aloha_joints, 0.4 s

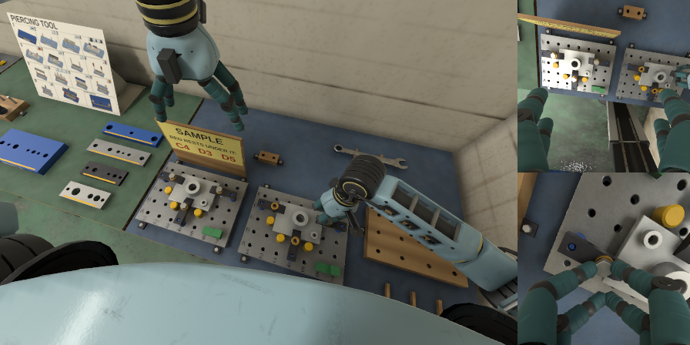R joints 23 45 -53 126 -134 98 130, 332 -157 78, 0 0 -100, -36 93 1, 11, tips 18 -13 130, 19 14 131, -19 7 128, -19 -4 128. L joints 116 48 -87 119 116 -100 164, 363 142 396, 0 0 -100, 0 -100 0, 112, tips 19 66 131, 19 -66 131, -19 -66 131, -19 66 131. Torso joints 831. Base. Camera 119 10 653, 48 7 -87, 15 -99 0
[2.019, 0.839, -1.516, 2.079, 2.028, -1.753, 2.863, 1.00, 0.019, 0.066, 0.131, 0.019, -0.066, 0.131, -0.019, -0.066, 0.131, -0.019, 0.066, 0.131, 0.397, 0.788, -0.916, 2.194, -2.345, 1.717, 2.270, 0.10, 0.018, -0.013, 0.130, 0.019, 0.014, 0.131, -0.019, 0.007, 0.128, -0.019, -0.004, 0.128, 0.831, 0.000, 0.000, 0.000]

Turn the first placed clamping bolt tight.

[2.019, 0.839, -1.517, 2.079, 2.027, -1.753, 2.863, 1.00, 0.019, 0.066, 0.131, 0.019, -0.066, 0.131, -0.019, -0.066, 0.131, -0.019, 0.066, 0.131, 0.325, 0.768, -0.831, 2.196, -2.380, 1.750, 2.630, 0.00, 0.018, 0.003, 0.123, 0.019, -0.013, 0.117, -0.019, -0.010, 0.119, -0.019, 0.013, 0.118, 0.831, 0.000, 0.000, 0.000]
